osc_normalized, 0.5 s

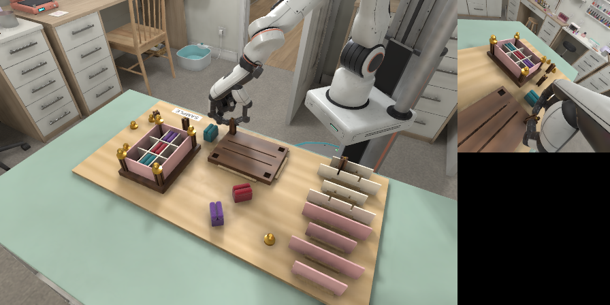R 592 79 64, -13 19 -97, 84 -50 -21, 5, tips 27 47 155, 26 83 157, 9 64 89, -14 61 80, -30 57 78. Camera 853 740 632, -25 -67 -70, -94 35 1

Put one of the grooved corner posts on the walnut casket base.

[0.000, 0.001, 0.000, 0.000, 0.000, 0.000, 0.85, 0.007, -0.063, 0.011, -0.007, 0.053, 0.014, 0.000, 0.000, 0.000, 0.000, 0.000, 0.000, -0.001, 0.011, -0.006]
